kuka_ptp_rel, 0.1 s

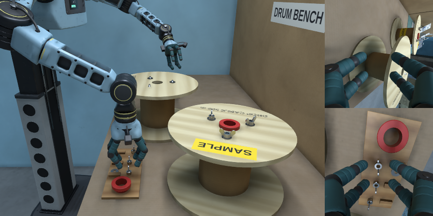R joints 30 67 -59 79 -106 61 -8, 411 -464 861, -1 0 -100, -96 -29 1, 33, tips 19 -25 131, 19 25 131, -19 24 131, -19 -24 131. L joints 64 60 -95 92 -36 28 -92, 521 150 1005, 32 -78 -54, 10 -54 84, 38, tips 19 27 131, 19 -27 131, -19 -27 131, -19 27 131. Torso joints 850. Base. Camera 571 -1084 1299, -9 91 -40, 100 10 0

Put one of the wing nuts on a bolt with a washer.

R: PTP_REL {A1 -0.07, A2 -0.06, A3 -0.01, A4 -0.04, A5 -0.05, A6 -0.08, A7 0.03}
R: GRIP(33.0)
L: GRIP(38.3)
